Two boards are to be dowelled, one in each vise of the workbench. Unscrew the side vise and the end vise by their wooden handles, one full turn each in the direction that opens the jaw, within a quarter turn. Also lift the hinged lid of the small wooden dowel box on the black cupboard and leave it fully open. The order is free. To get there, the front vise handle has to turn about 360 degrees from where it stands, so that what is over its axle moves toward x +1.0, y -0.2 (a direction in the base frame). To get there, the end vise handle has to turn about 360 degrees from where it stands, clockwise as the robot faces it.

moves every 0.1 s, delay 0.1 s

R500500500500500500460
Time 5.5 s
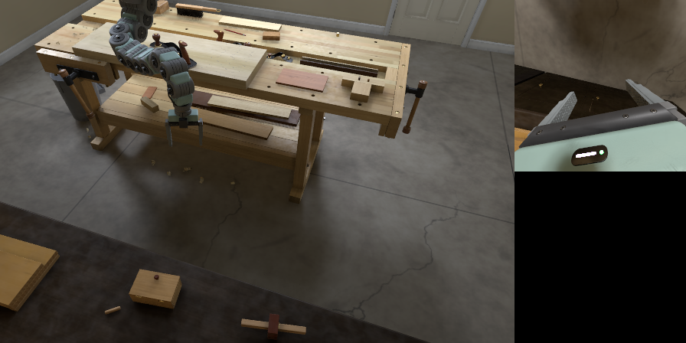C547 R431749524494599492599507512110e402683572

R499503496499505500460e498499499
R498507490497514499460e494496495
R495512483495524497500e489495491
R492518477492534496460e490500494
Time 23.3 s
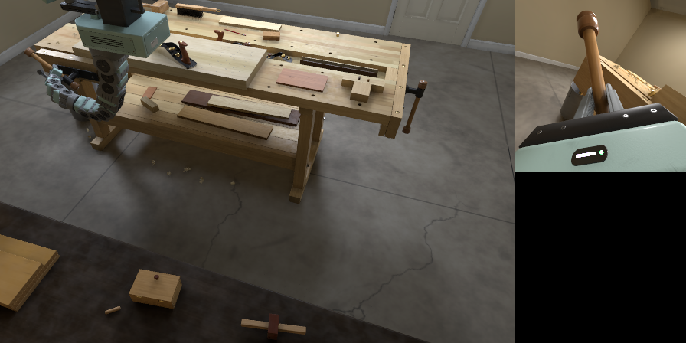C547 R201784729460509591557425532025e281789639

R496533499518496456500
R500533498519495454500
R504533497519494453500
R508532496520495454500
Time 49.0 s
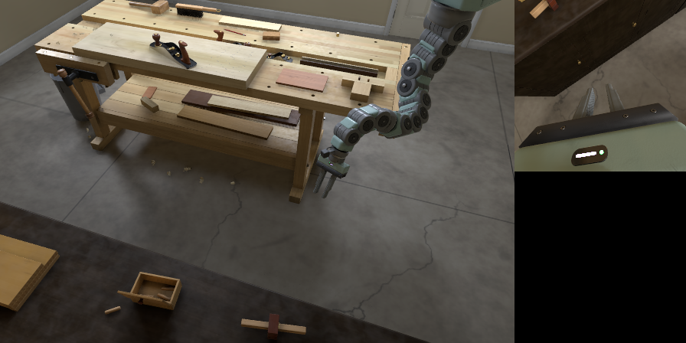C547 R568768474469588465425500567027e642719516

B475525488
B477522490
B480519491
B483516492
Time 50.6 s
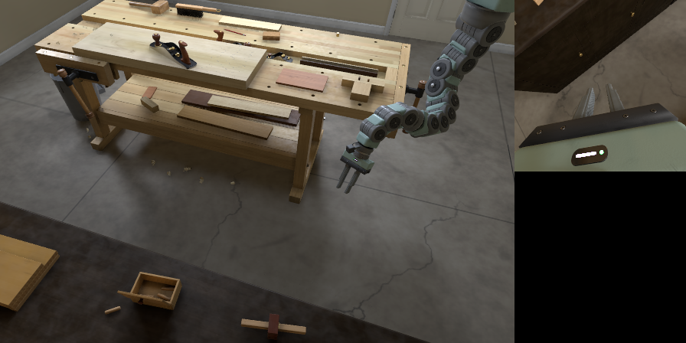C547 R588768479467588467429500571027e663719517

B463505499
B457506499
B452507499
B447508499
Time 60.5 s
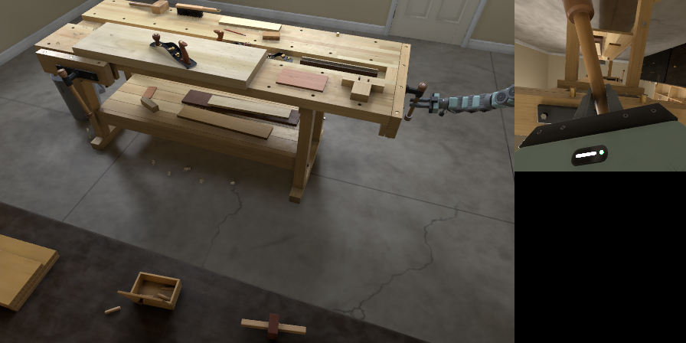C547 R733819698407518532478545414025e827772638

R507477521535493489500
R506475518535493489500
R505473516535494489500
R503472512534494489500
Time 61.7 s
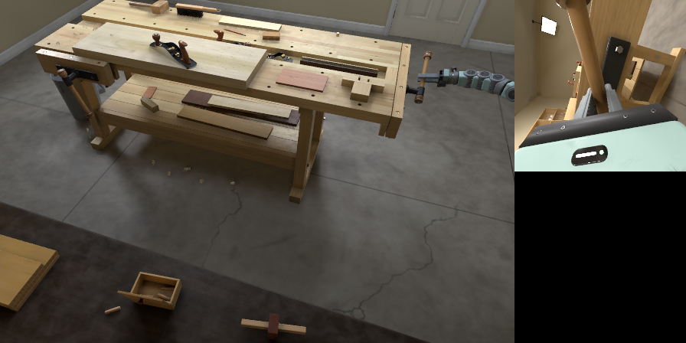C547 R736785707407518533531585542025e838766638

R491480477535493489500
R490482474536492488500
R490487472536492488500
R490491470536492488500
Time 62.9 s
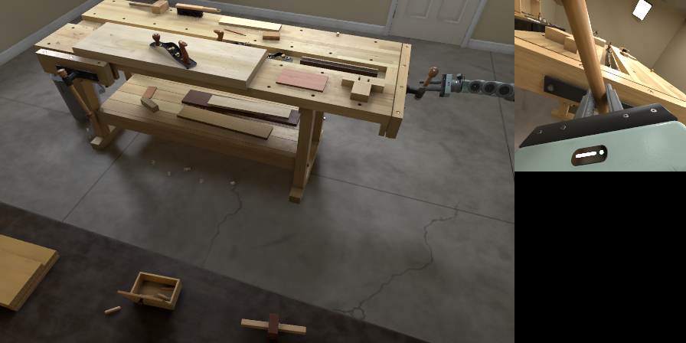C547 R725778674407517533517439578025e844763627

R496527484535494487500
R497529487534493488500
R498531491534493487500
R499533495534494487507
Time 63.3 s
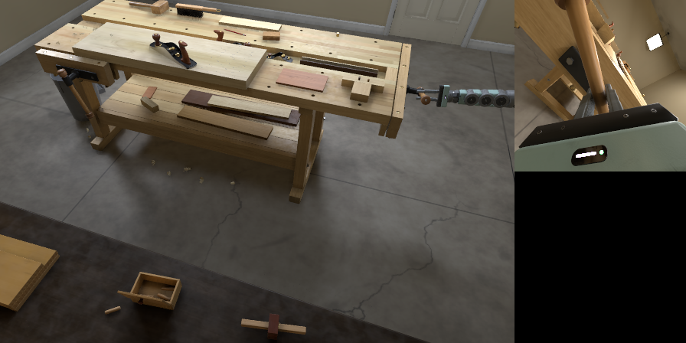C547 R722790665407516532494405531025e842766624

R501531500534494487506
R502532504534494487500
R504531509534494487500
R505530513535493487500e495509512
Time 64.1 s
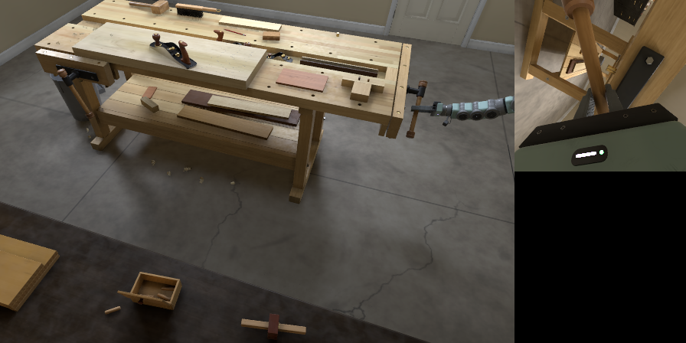C547 R725815672407517533465434434025e836773630

R509513525532494489500
R509510524528495490500
R506505517521496492500
R504503512514497495500
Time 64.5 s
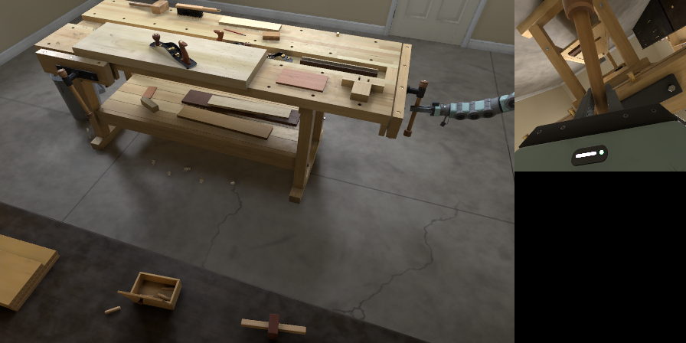C547 R728820680407517533464471411025e836775635

R502501506507499498500
hold
R500500501500500499500
hold
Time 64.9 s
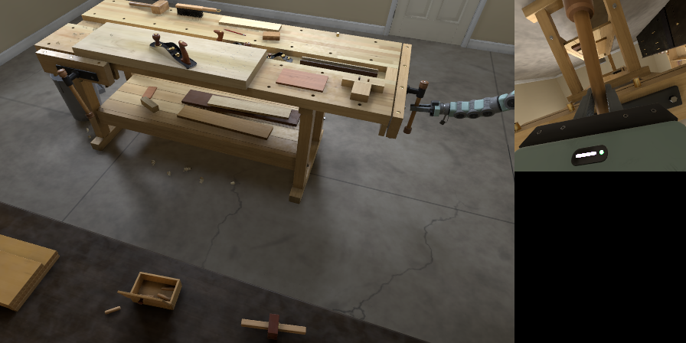C547 R729821683407517533465484408025e836775637

hold
R500501500500500500540
R501501500500500500540
R501501500500500500540
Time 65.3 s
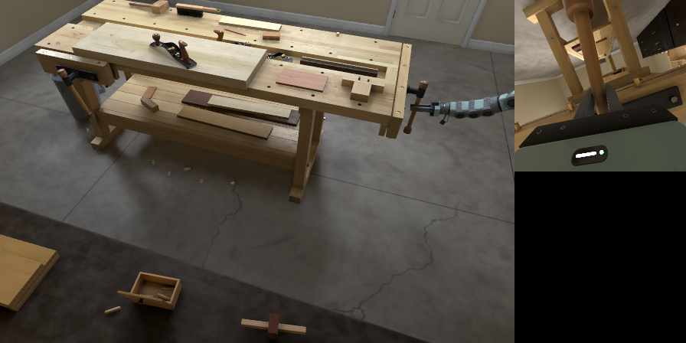C547 R729821683407517532465484408025e836775637

R503501500500500500540
R505499499500500500540
R510498496500500500536
R523496491
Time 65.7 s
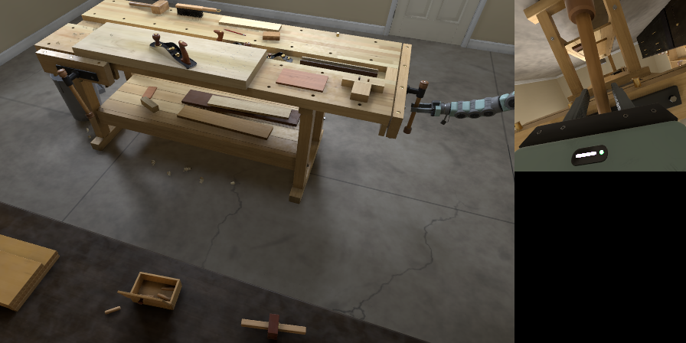C547 R731821683407518532465484408059e839775636

R536493487
R544493484
R544491485
R537493487
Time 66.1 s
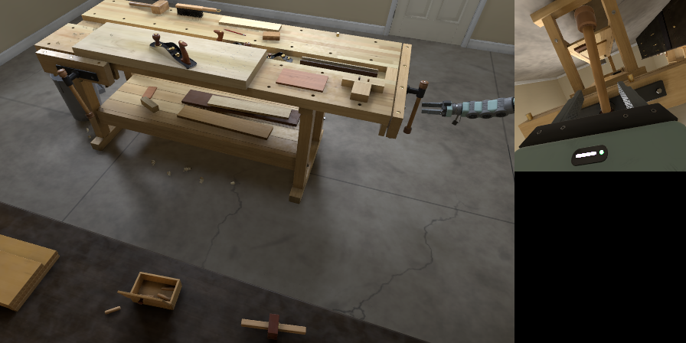C547 R748817677407519532465485408077e856772629

R528495490
R516497495
R509498497
hold
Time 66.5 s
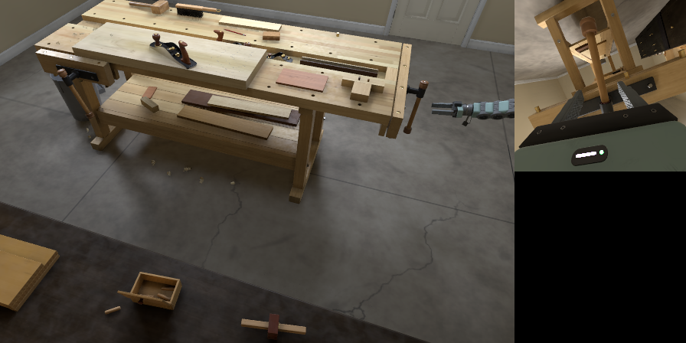C547 R756816674407518532465484408077e862771626

hold
hold
hold
hold
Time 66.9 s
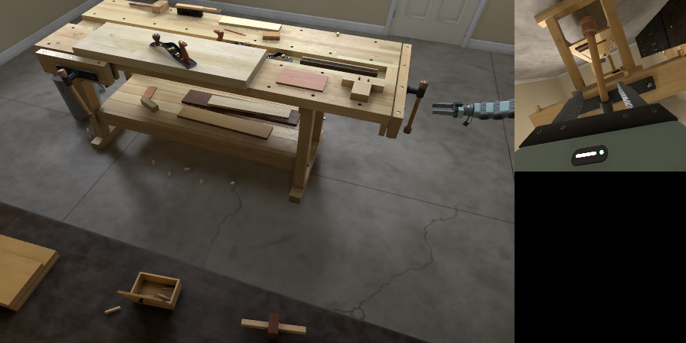C547 R757816674407517532465484408077e863771625

hold
hold
hold
hold
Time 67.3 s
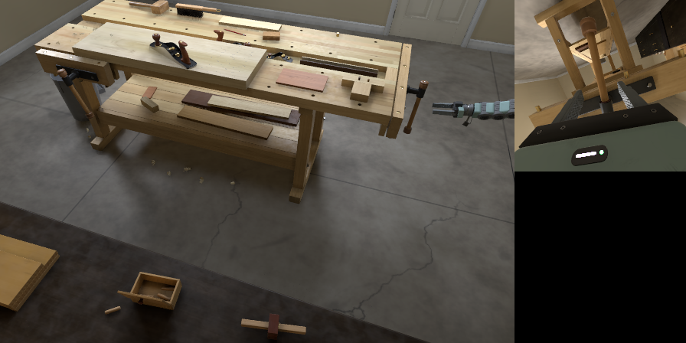C547 R757816674407517532465484408077e863771625

hold
hold
hold
hold
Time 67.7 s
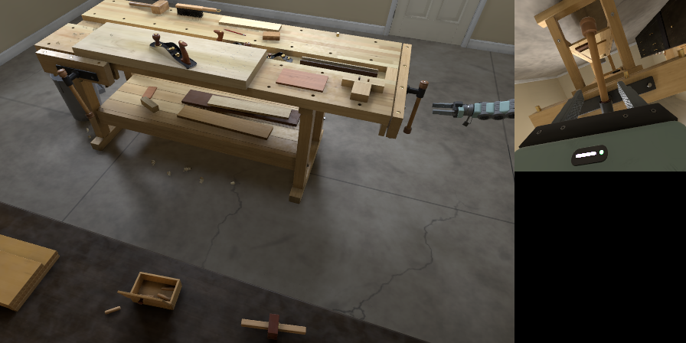C547 R757816674407517532465484408077e863771625

done
